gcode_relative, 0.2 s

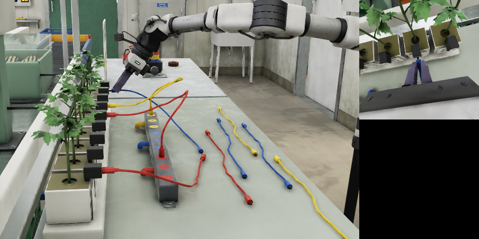R 914 -382 123, 55 -13 -82, -23 -97 0, 11. Base. Camera 1233 958 432, -35 -89 -29, -93 36 2

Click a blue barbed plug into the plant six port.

G91 G1 X7.2 Y-2.2 Z0.5 A0.0 B0.0 C0.0 S0.0
